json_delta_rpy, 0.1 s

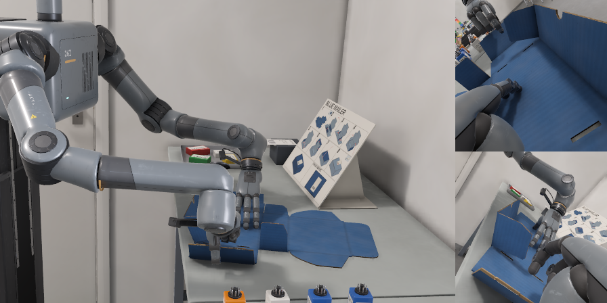R 566 -226 46, 1 31 -95, 0 95 31, 37, tips 17 10 114, 27 82 115, 6 44 75, -13 40 67. L 570 97 -5, 1 3 -100, -13 99 3, 96, tips 20 38 106, 33 -137 101, 6 -148 102, -21 -140 102. Base. Camera 763 -1370 600, -16 95 -27, 98 18 5

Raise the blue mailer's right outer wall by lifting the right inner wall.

{"right": {"position": {"x": -0.1, "y": 5.9, "z": 1.5}}}
